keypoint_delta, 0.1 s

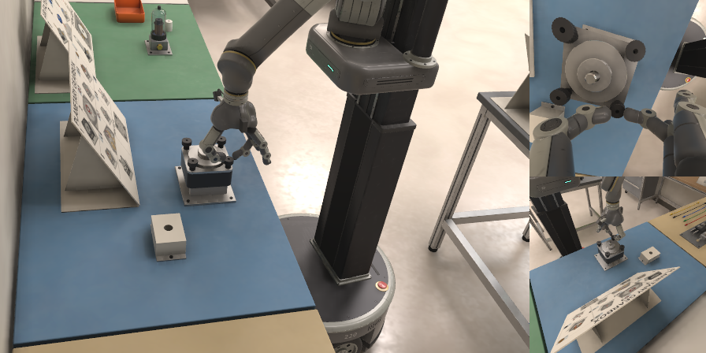R 21 924 1306, 0 100 0, 89 0 45, 18, tips 0 -22 158, 30 104 173, 0 19 161, -30 96 176. Base. Camera 1044, 7 59 80, 99 -12 0

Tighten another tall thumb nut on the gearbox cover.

R500501499512500510489500490t500515491i500504497m500474484r500498501 B500500500
